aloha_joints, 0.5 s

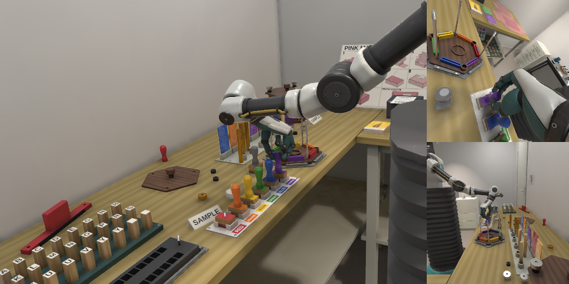R joints 43 12 39 -15 -110 137, 458 -429 84, 0 0 -100, -86 -51 0, 16, tips 16 29 124, 25 60 125, 6 61 125, -10 43 56, -22 42 51. Torso joints 451. Base. Camera 146 743 546, 38 -87 -32, -92 -37 -10
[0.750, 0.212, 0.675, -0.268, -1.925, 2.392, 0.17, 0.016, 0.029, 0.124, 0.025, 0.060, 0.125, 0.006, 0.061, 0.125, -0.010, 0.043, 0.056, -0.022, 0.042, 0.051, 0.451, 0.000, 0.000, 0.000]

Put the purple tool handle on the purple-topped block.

[0.344, 0.209, 1.305, -0.446, -1.632, 1.509, 0.35, 0.015, 0.023, 0.124, 0.025, 0.070, 0.125, 0.006, 0.070, 0.125, -0.010, 0.042, 0.059, -0.022, 0.040, 0.055, 0.451, 0.000, 0.000, 0.000]
